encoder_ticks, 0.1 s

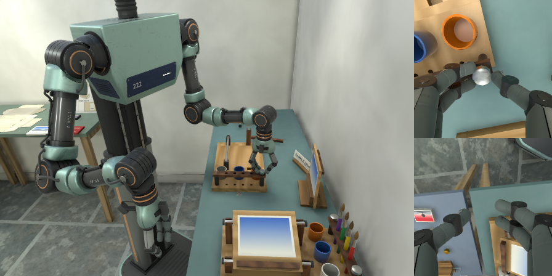R joints -2 26 118 28 -107 -104, 414 -321 192, 11 2 -99, -45 89 -3, 29, tips 0 -24 146, 12 23 146, -12 23 146. L joints 3 -2 99 -2 -103 -168, 435 227 102, 0 0 -100, 98 21 0, 18, tips 0 19 145, 12 -17 146, -12 -16 146. Torso joints 865. Base. Camera 832 -629 767, -54 69 -48, 81 59 -6
2025,2344,3395,2366,834,866,29,0,-24,146,12,23,146,-12,23,146,2087,2027,3179,2027,877,133,18,0,19,145,12,-17,146,-12,-16,146,865,0,0,2048

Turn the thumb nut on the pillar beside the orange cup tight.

2025,2343,3395,2366,833,866,29,0,-24,145,12,23,146,-12,23,146,2088,2030,3179,2030,876,247,24,0,22,145,12,-20,146,-12,-20,146,865,0,0,2048
